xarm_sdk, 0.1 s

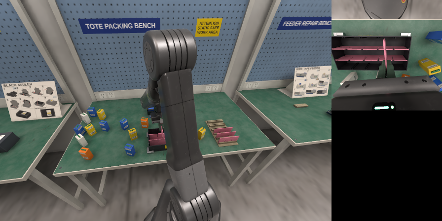R 402 264 137, 0 -1 -100, -57 82 -1, 2. Base. Camera -90 34 727, 72 29 -63, 38 -93 0
arm.set_servo_cartesian([402.5, 263.6, 137.4, -179.5, -0.1, -145.0])
arm.set_gripper_position(17)
base.move(0.0, 0.0, 0.0)

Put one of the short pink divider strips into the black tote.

arm.set_servo_cartesian([387.7, 285.8, 116.9, -179.9, -0.1, -150.0])
arm.set_gripper_position(1)
base.move(0.2, 0.0, 0.0)
